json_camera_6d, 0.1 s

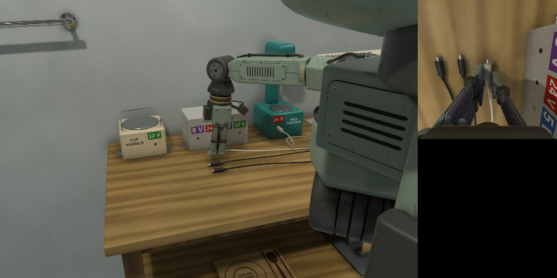R 24 28 1005, -6 91 41, -18 -41 89, 11. Base. Camera 458, -3 -92 -39
{"arm": {"position": [0.024, 0.028, 1.005], "rotation": [-0.983, 0.022, -0.183, -0.175, -0.413, 0.894], "gripper": 0.011}, "base": [0.000, 0.000, 0.000]}

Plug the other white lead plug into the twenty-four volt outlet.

{"arm": {"position": [0.025, 0.025, 1.004], "rotation": [-0.998, -0.041, -0.046, -0.022, -0.455, 0.890], "gripper": 0.000}, "base": [0.000, 0.000, 0.000]}
